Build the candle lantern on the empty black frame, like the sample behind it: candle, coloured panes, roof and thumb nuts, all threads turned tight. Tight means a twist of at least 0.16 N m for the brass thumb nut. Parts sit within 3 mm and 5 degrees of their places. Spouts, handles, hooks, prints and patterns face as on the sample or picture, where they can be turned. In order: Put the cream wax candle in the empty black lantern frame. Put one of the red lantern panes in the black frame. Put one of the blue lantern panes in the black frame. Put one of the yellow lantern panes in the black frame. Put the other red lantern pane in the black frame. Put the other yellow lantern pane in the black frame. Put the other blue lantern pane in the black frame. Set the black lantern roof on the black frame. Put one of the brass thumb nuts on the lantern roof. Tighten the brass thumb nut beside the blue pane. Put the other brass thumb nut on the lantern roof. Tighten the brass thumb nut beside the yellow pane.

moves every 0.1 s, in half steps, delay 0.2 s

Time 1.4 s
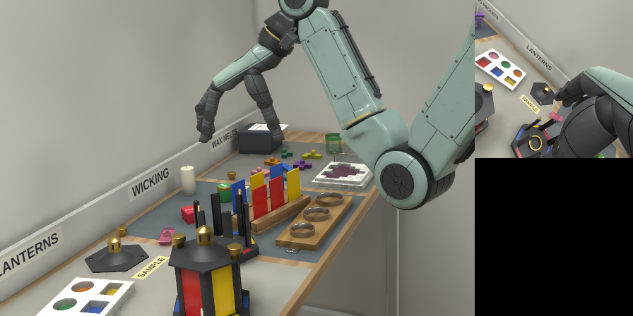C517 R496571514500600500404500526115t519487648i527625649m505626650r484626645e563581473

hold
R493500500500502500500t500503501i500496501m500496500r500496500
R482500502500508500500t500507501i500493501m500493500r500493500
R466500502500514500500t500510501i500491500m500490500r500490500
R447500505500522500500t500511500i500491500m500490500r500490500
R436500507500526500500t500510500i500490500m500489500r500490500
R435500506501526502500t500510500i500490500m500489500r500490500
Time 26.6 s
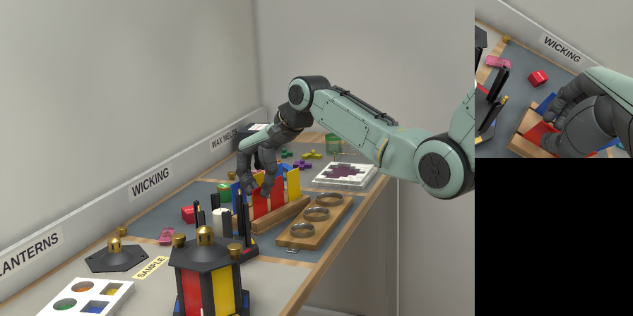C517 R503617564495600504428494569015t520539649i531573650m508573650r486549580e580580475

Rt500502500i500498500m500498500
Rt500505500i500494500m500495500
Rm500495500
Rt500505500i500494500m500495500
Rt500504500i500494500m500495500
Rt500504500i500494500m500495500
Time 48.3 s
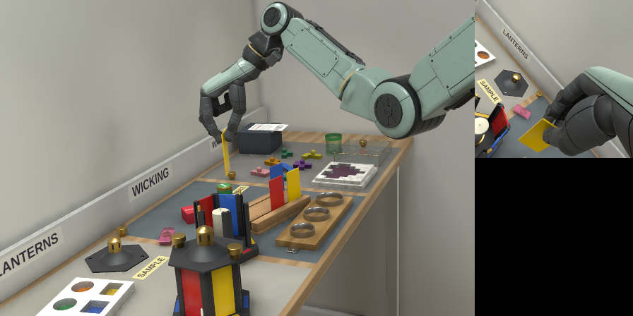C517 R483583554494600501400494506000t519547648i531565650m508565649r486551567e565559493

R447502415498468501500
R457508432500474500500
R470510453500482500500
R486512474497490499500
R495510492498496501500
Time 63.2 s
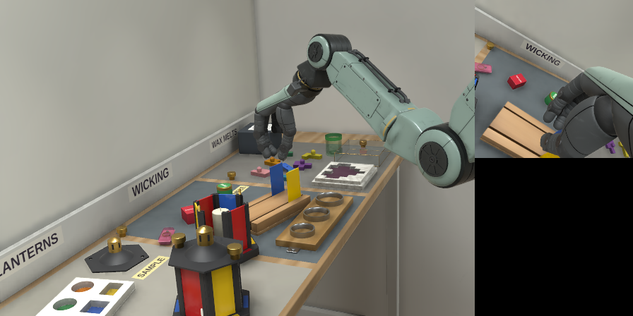C517 R517597574495600505428493569015t519539648i530573650m508574650r486548580e583574486

R525534548500500500500
R512550523
R504548507502500499500
R502534499
R499516498
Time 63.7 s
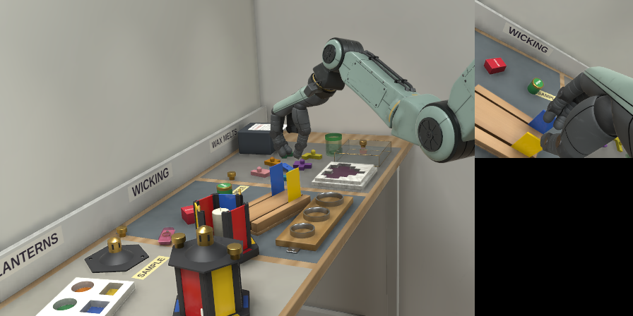C517 R524606588495600503428494569015t519539648i530573650m508574650r486548580e585571492

hold
R500500500
hold
hold
R500504500
R500508500
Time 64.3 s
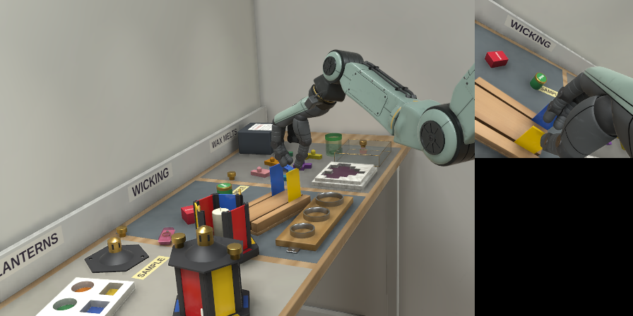C517 R524609588496600504428494569015t519539648i530573650m508574650r486548580e586572491

R500516500
R500522500
R499526498
R500524500
R502518499
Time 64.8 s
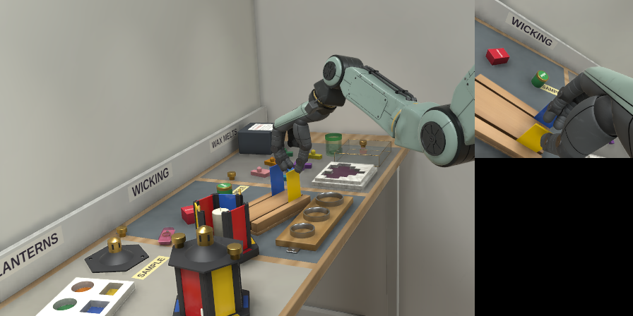C517 R524613588496600504428494569015t519539648i530573650m508574650r486548580e586572490

R502510499
R500504500
hold
hold
Rt500503500i500496500m500496500
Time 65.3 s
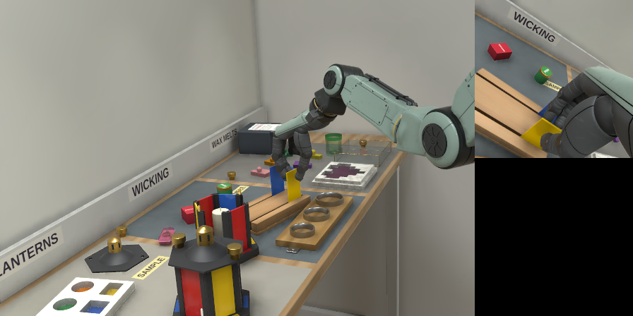C517 R524617588496600504428494569015t519539648i530573650m508574650r486548580e586573490

Rt500504500i500495500m500495500
Rt500504500i500495500m500495500
Rt500504500i500494500m500494500
Rt500504500i500495500m500495500
Rt500504500i500494500m500494500
Rt500499500i500498500m500499500
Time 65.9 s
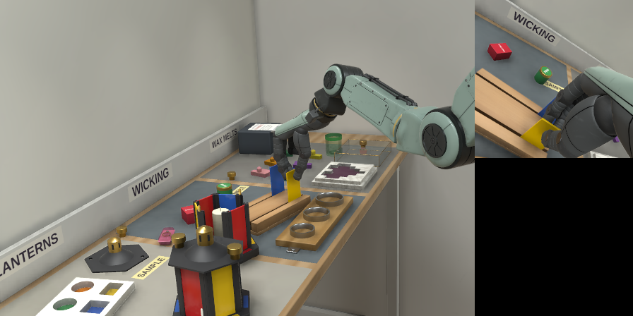C517 R524617588496600504428494569002t520544649i531565650m508565650r486548580e586573490

Rt500505498i499497498m499497498r500500499
R500502500t501512496i499495497m499496497r500500496
Rt502516494i499494497m499494496
R500496500t502514495r500500496
R500488500m500493497r500500497
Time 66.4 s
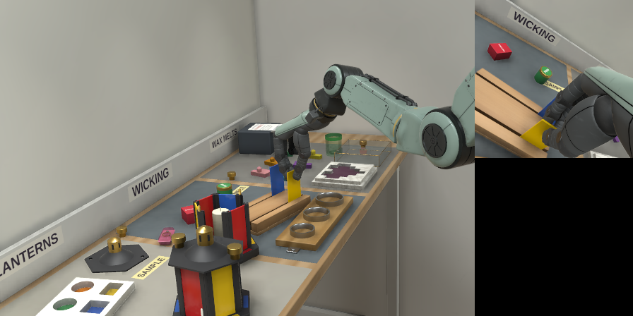C517 R524617588496600504428494569000t519546648i531563650m508564649r486548577e586573490

R500474500500498500500i498493498r500500497
R500456500500496500500r500501497
R500438500500490500500
R500422500500482500500m499494497r500501497
R500410500500474500500
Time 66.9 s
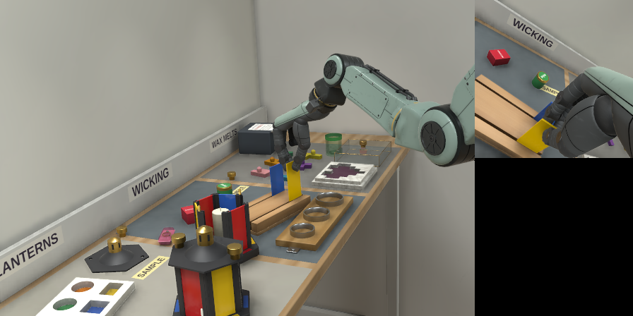C517 R524607588495600504425494566000t520546648i531563650m509563650r486549572e586571492

R498404497497468499500r500501497
R490416485497466499500
R479438466500466500500
R465462444500466500500r500501499
R453484426497466499500
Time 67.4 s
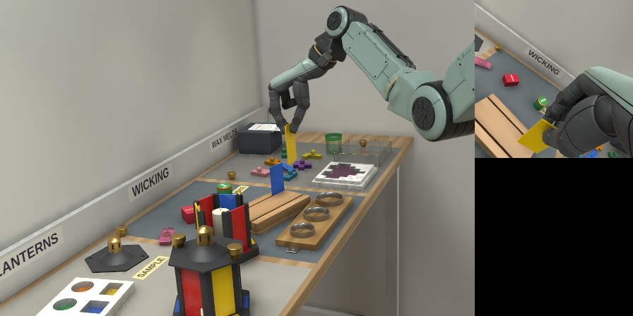C517 R522585584494600503409494542000t520546648i531563650m508563649r486551568e584563500

R447496415497464499500
R446500414498464501500
R446502414498466501500
R444502412500466500500
R444500412499466498500
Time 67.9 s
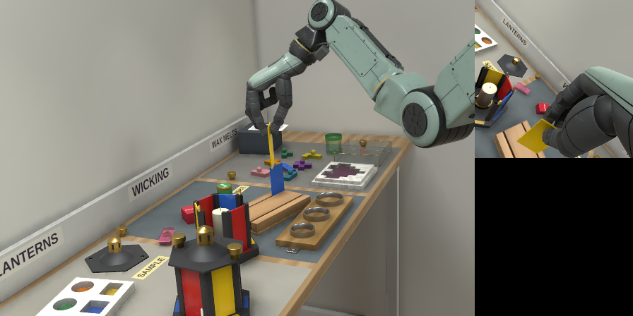C517 R508583561494600501401494510000t520546648i531563650m508563649r486551568e578565495

R447502415497466499500
R454504427498470501500
R466510443498478501500
R479512463498486501500
R490512485
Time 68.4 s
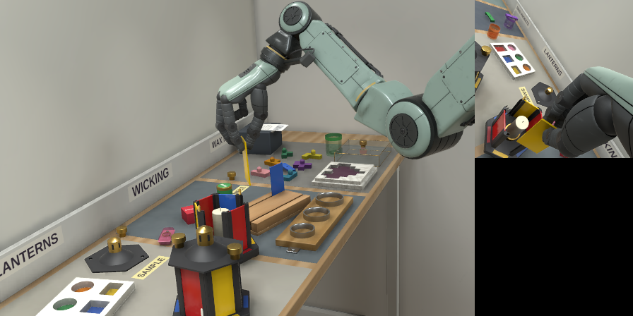C517 R495584540494600500402494481000t520546648i531563650m508563649r486551568e571567489

R496510498
hold
hold
hold
R503504501498500501500
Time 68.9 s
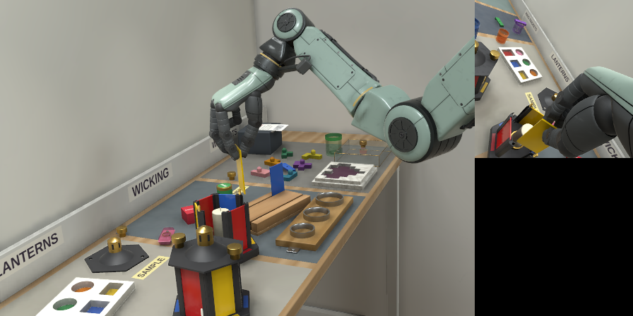C517 R493586538494600499402494479000t520546648i531563650m508563649r486551568e571568488

R503508501
R504514502498498504500
R506518501
R504520500499500503500
R502518499499500503500
R500526500
